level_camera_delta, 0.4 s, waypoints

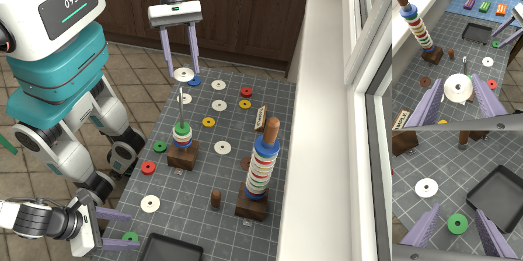R -170 819 352, 60 76 24, 36 0 -93, 67. L -31 557 676, 15 77 -62, -97 0 -25, 55. Base. Camera 870, 0 76 65, 100 0 0

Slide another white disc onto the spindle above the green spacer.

R497504493500502500500 L492477447500502499490 B500500500
